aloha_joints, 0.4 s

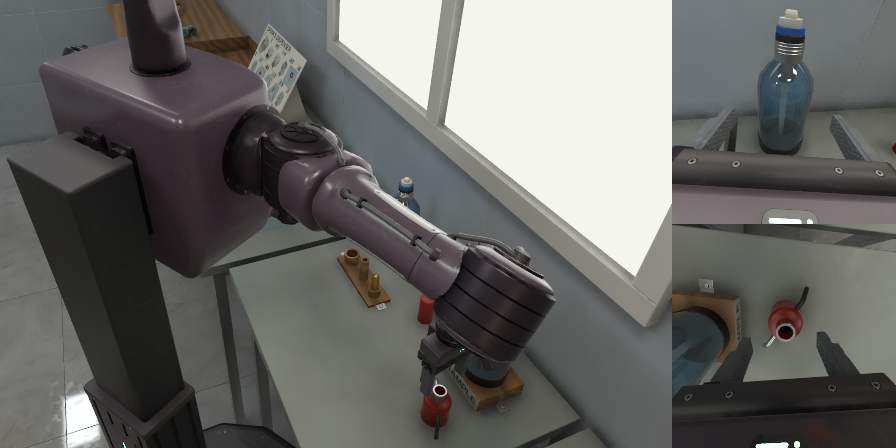R joints 86 107 -124 122 -56 -18 30, 224 -428 116, 0 0 -100, -93 36 0, 74. L joints 51 24 -112 74 37 -8 -114, 563 -60 124, 70 -68 -21, -69 -72 -1, 110. Torso joints 860. Base. Camera -394 -595 927, 66 44 -61, 57 -82 2
[0.884, 0.417, -1.947, 1.296, 0.647, -0.132, -1.990, 1.00, 1.498, 1.876, -2.166, 2.132, -0.970, -0.312, 0.519, 0.67, 0.860, 0.000, 0.000, 0.000]

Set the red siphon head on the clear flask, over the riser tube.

[0.872, 0.283, -1.909, 1.102, 0.596, -0.092, -1.934, 1.00, 1.357, 1.762, -2.173, 2.060, -0.804, -0.310, 0.564, 0.67, 0.860, 0.000, 0.000, 0.000]
